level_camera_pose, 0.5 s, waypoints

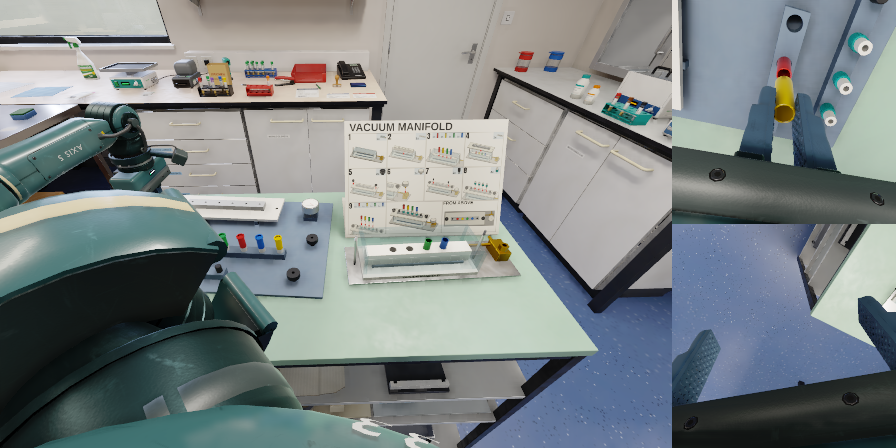R 356 74 71, 0 100 0, -68 0 74, 110. L -394 385 494, -1 100 0, -4 0 -100, 15. Base. Head 47 40. Camera 516, 0 64 77, 100 0 0
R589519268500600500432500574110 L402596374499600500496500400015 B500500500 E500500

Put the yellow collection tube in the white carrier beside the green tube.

R589518268 L446592371500600500499500400000 E499500
